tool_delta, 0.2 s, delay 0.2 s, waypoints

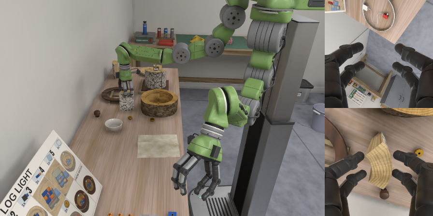R -194 669 1396, 0 100 0, 42 0 -91, 46, tips 18 -31 146, 18 31 147, -18 31 147, -18 -31 146. L 92 527 514, -32 81 -49, 86 47 21, 51, tips 18 33 147, 18 -33 147, -18 -33 147, -18 33 147. Base. Camera 779, 1 48 88, 100 -3 0

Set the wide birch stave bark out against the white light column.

R500500500500499500488t500508500i500492500m500492500r500508500 L501499500501499501501t500500500i500500500m500500500r500500500 B499500500
